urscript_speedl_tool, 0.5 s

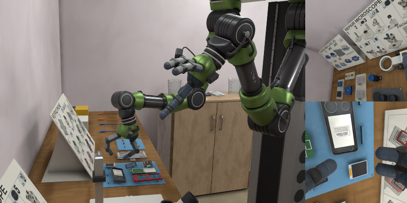R -130 490 1188, -36 91 -19, -90 -40 -19, 47, tips 0 -32 130, 12 31 130, -12 31 130. L 40 125 686, -69 37 -62, -8 81 58, 126, tips 0 75 145, 12 -74 147, -12 -74 147. Base. Camera 557, 1 21 98, 100 -3 0

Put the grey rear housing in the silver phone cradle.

speedl(in_tool([0.057, -0.016, 0.051, 0.38, -0.18, -0.04]), a=5) # right
rq_move(161) # right
set_thumb([0.000, 0.000, 0.000]) # right
set_index([0.000, 0.000, 0.000]) # right
set_middle([0.000, 0.000, 0.000]) # right
speedl(in_tool([0.000, 0.000, 0.000, 0.00, 0.00, 0.00]), a=5) # left
rq_move(0) # left
set_thumb([0.000, 0.000, 0.000]) # left
set_index([0.000, 0.000, 0.000]) # left
set_middle([0.000, 0.000, 0.000]) # left
set_base([0.000, 0.000, 0.000])
